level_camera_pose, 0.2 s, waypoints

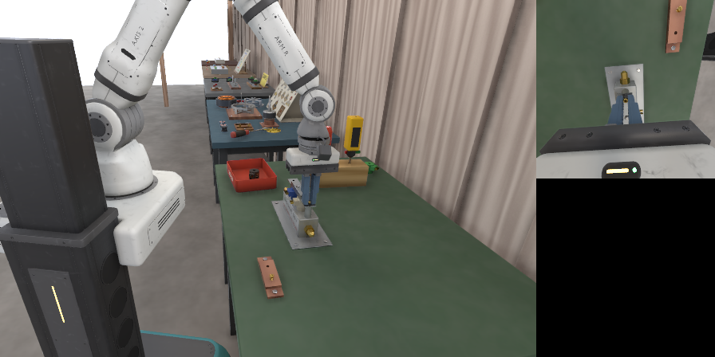R 104 355 683, 0 100 -1, -98 0 -20, 8. Base. Camera 1310, 1 41 91, 100 -2 0
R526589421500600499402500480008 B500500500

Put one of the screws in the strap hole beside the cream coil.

R526589421500600499402499480020
